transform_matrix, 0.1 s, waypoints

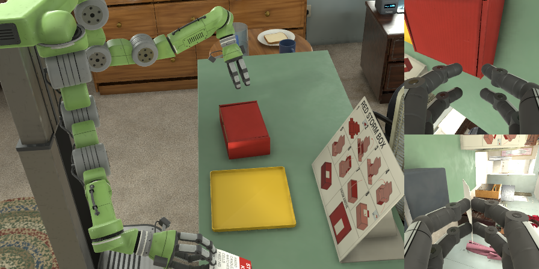R 448 -652 172, 94 -5 -34, 34 -2 94, 0, tips 18 -8 146, 18 6 147, -18 7 146, -18 -6 146. L 586 196 145, 25 -50 -83, -8 84 -53, 24, tips 19 20 147, 18 -20 147, -18 -20 147, -18 20 146. Base. Camera 494 -1508 1172, -4 81 -59, 100 -1 -8
right matrix: 0.055 0.342 0.938 0.448 0.998 -0.021 -0.051 -0.652 0.002 0.940 -0.342 0.172; gripper: 0.000; thumb: 0.018 -0.008 0.146; index: 0.018 0.006 0.147; middle: -0.018 0.007 0.146; ring: -0.018 -0.006 0.146
left matrix: -0.964 -0.081 0.254 0.586 -0.203 0.843 -0.499 0.196 -0.174 -0.532 -0.829 0.145; gripper: 0.024; thumb: 0.019 0.020 0.147; index: 0.018 -0.020 0.147; middle: -0.018 -0.020 0.147; ring: -0.018 0.020 0.146
base: 0.000 0.000 0.000

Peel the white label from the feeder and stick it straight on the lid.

right matrix: 0.053 0.342 0.938 0.447 0.999 -0.022 -0.049 -0.652 0.004 0.939 -0.343 0.172; thumb: 0.018 -0.006 0.145; index: 0.018 0.003 0.145; middle: -0.018 0.005 0.145; ring: -0.018 -0.004 0.145
left gripper: 0.023
